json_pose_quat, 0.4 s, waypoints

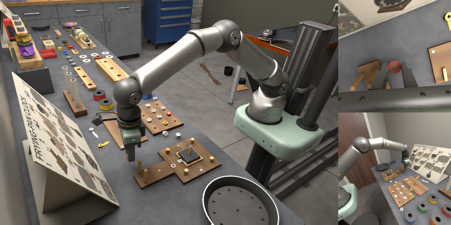R 699 -16 59, 1 0 -100, -25 -97 0, 27. Camera 915 482 600, -48 -67 -57, -84 54 6
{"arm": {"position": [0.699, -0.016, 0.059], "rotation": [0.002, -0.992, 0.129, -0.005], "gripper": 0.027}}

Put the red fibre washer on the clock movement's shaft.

{"arm": {"position": [0.555, 0.037, 0.083], "rotation": [0.002, -0.992, 0.128, -0.002], "gripper": 0.017}}
